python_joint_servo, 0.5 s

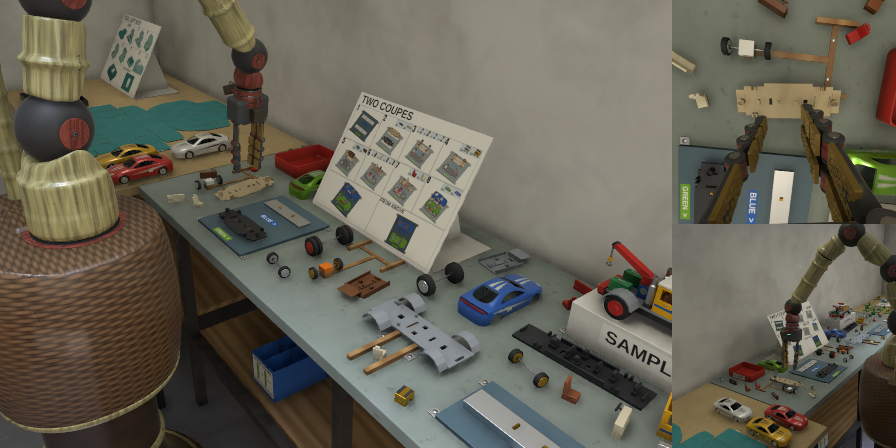R joints -18 12 27 107 18 33 83, 495 197 92, -1 17 -98, 99 15 2, 41. Torso joints 189. Base. Camera -158 -1096 647, 52 72 -46, 81 -58 1
arm.servo_j([-0.306, 0.211, 0.468, 1.867, 0.321, 0.572, 1.453])
arm.gripper.move(0.041)
torso.move(0.189)
base.move(0.000, 0.000, 0.000)

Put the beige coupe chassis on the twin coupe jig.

arm.servo_j([-0.311, 0.234, 0.488, 1.860, 0.364, 0.521, 1.473])
